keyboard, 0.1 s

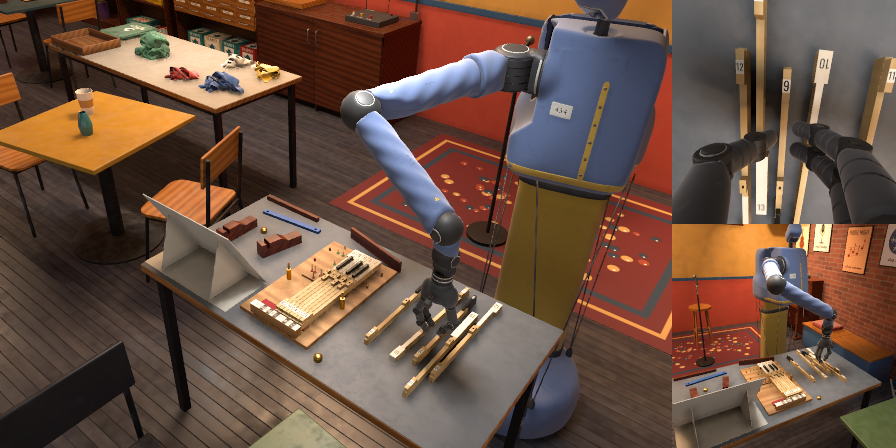R 319 1208 1297, 0 100 0, -77 0 64, 17, tips 0 -20 177, 15 19 178, -15 19 178. Base. Camera 1293, 1 55 84, 100 -2 0

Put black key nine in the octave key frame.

> f6 x1
